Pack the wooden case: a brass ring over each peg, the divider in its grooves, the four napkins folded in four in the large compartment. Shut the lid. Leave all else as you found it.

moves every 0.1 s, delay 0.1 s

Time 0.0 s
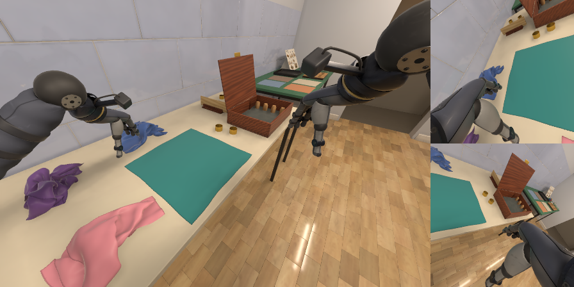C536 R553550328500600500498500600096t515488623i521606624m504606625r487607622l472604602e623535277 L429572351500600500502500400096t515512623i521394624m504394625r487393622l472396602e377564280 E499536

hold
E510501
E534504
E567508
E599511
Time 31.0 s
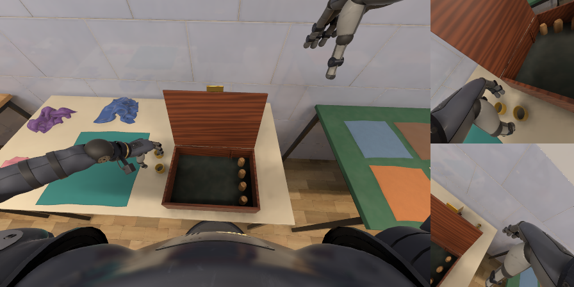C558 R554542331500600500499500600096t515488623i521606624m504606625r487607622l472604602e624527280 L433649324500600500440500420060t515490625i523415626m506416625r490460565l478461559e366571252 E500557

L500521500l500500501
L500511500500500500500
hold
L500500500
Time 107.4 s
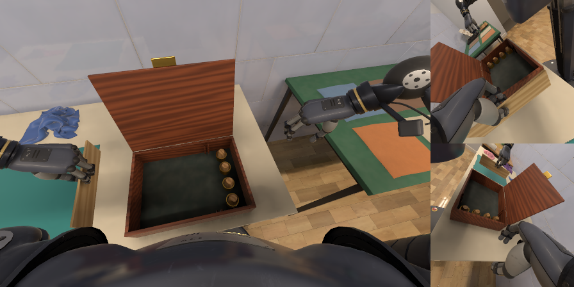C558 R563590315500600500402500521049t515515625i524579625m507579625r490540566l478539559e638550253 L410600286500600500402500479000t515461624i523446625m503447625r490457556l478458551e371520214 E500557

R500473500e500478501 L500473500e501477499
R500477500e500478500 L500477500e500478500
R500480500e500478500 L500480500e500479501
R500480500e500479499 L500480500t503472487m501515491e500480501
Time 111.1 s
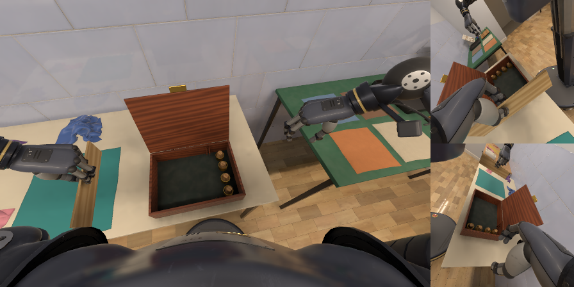C558 R563591315500600500402500521049t515515625i524579625m507579625r490540566l478539559e638550253 L411602286500600500402500479000t515461624i523446625m506447625r490457556l478458551e369521216 E500557

L533511512
L537512514
L538512513
L539512512
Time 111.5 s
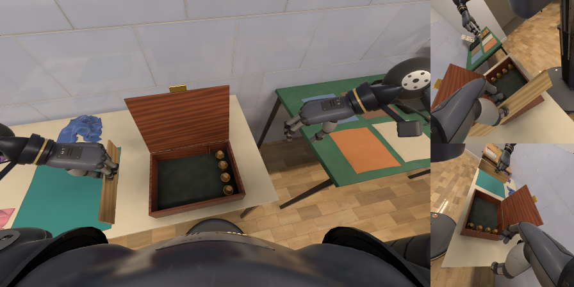C558 R563591314500600500402500521049t515515625i524579625m507579625r490540566l478539559e638550252 L426607291500600500402500479000t515461624i523446625m506447625r490457556l478458551e364530228 E500557

L539512512
L539511513
L538512513
L539512513
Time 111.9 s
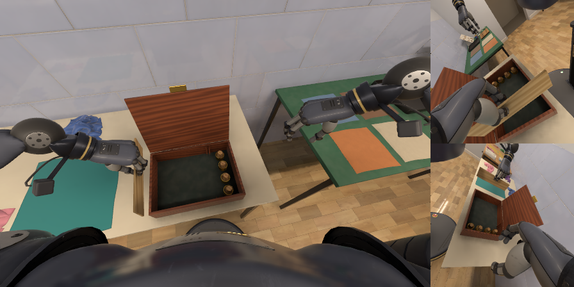C558 R563591315500600500402500521049t515515625i524579625m507579625r490540566l478539559e638550253 L441612296500600500402500479000t515461624i523446625m506447625r490457556l478458551e362548240 E500557

L539512513
L539512513
L539512512
L539512512
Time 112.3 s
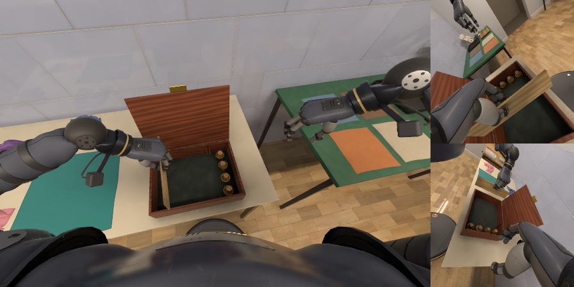C558 R563591315500600500402500521049t515515625i524579625m507579625r490540566l478539559e638550253 L460618303500600500402500479000t515461624i523446625m506447625r490457556l478458551e371581260 E500557

L539512513
L538512513
L538512512
L538513511t502473487i498513494m498516490
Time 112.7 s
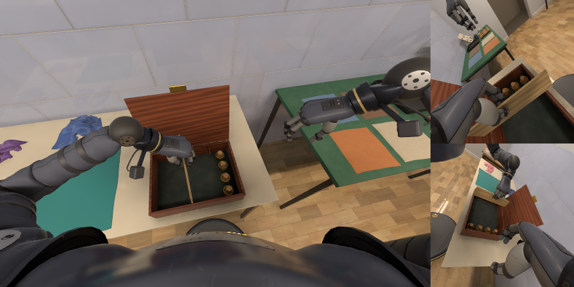C558 R563591314500600500402500521049t515515625i524579625m507579625r490540566l478539559e638550252 L477624309500600500402500479000t515461624i523446625m506447625r490457556l478458551e386595274 E500557

L536513512
L530516510
L524518509
L517521508
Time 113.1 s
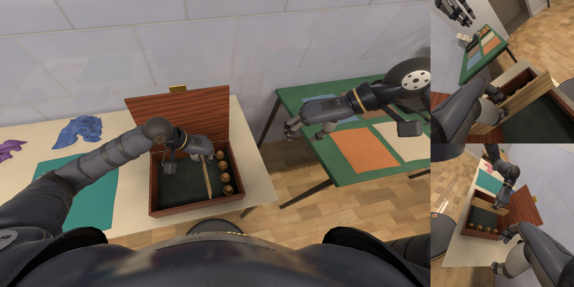C558 R563591314500600500402500521049t515515625i524579625m507579625r490540566l478539559e638550252 L490629313500600500402500479000t516461624i524446625m508447625r490457556l478458551e396602280 E500557

L511522506
L507517504
L505511502
L502505501
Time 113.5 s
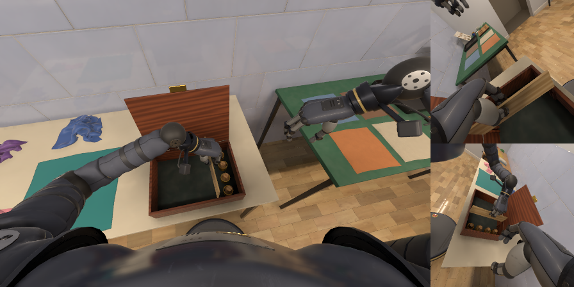C558 R563591314500600500402500521049t515515625i524579625m507579625r490540566l478539559e638550252 L496638316500600500402500479000t516461624i524446625m508447625r490457556l478458551e402606281 E500557

hold
L500500500
hold
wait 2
L500500500500501499500t502472487i497512495
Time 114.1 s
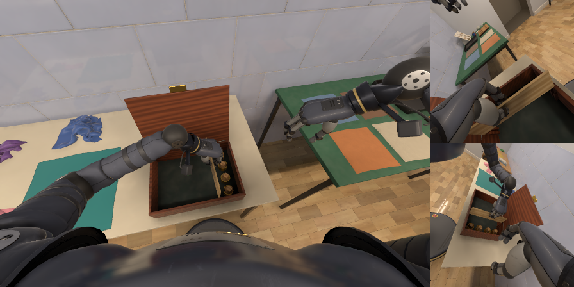C558 R563591314500600500402500521049t515515625i524579625m507579625r490540566l478539559e638550252 L497640316500600500402500479000t516461624i524446625m508447625r490457556l478458551e402606280 E500557

L500501501501501498500
L499501501501501498500
L499501501501502498500
L500502501501502498500
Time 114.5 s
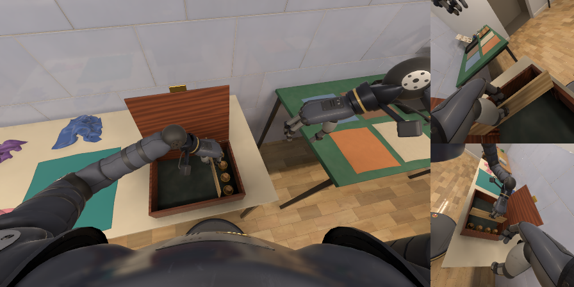C558 R563591315500600500402500521049t515515625i524579625m507579625r490540566l478539559e638550252 L497640317503600501402503481000t516461624i524446625m508447625r490457556l478458551e402606280 E500557

L501501500501501498500
L500501500501501498500
hold
L500500500
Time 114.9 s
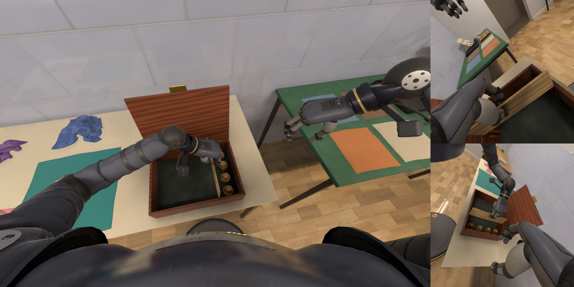C558 R563591315500600500402500521049t515515625i524579625m507579625r490540566l478539559e638550252 L497641317506600503402506483000t516461624i524446625m508447625r490457556l478458551e401607279 E500557

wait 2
L500500500
L500502500
L499504500500501500500
L499505500
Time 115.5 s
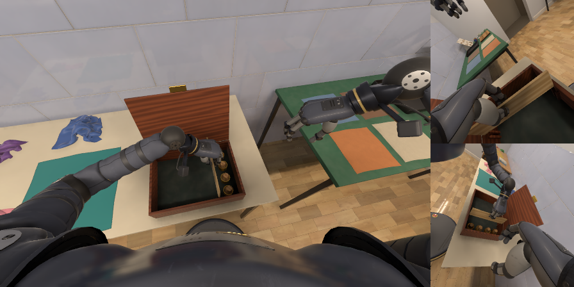C558 R563591315500600500402500521049t515515625i524579625m507579625r490540566l478539559e638550252 L497641317506600503402506483000t516461624i524446625m508447625r490457556l478458551e401607278 E500557

L500506500
L500507499
L500507499
L500506500i497511495m497517489
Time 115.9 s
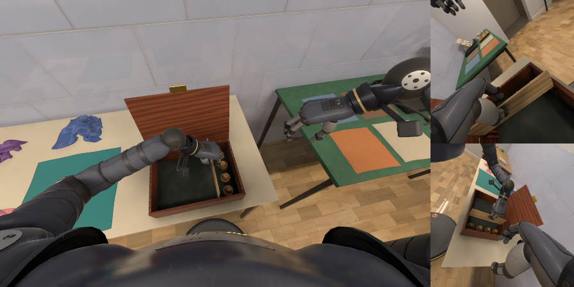C558 R563591314500600500402500521049t515515625i524579625m507579625r490540566l478539559e638550252 L497644317506600503401506484000t516461624i524446625m508447625r490457556l478458551e401607277 E500557

L500504500
L500503500
Li498512495m498516490
hold
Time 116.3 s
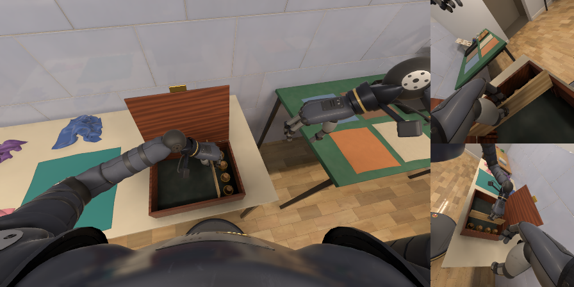C558 R563591315500600500402500521049t515515625i524579625m507579625r490540566l478539559e638550252 L497646317506600503401506484000t515461624i523446625m506447625r490457556l478458551e401608277 E500557

hold
L500501499
L500503499
L500506500
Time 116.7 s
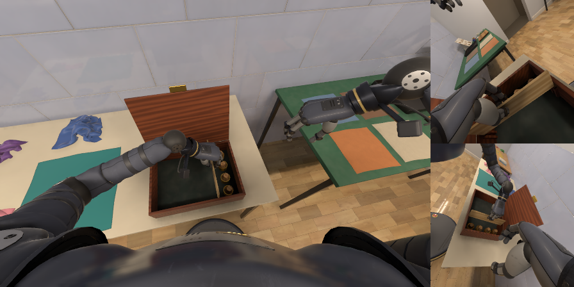C558 R563591315500600500402500521049t515515625i524579625m507579625r490540566l478539559e638550252 L497646317506600503402506484000t516461624i525446625m508447625r490457556l478458551e401608277 E500557

L500508500
L500509500
L500509500
L499509500
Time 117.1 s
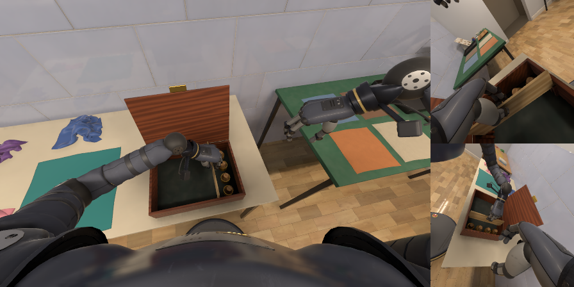C558 R563591315500600500402500521049t515515625i524579625m507579625r490540566l478539559e638550252 L497650317506600502401506484000t516461624i525446625m508447625r490457556l478458551e401609276 E500557

L499509500
L500510500
L500510500
L500509500
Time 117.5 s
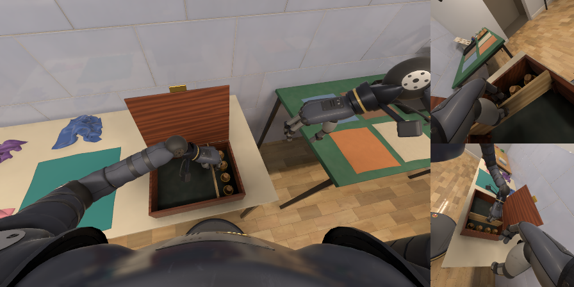C558 R563591315500600500402500521049t515515625i524579625m507579625r490540566l478539559e638550252 L497655317506600502402506484000t516461624i525446625m508447625r490457556l478458551e402610275 E500557

L500509500
L500509500
L500508500t503472487i497511496m497517490
L500506500
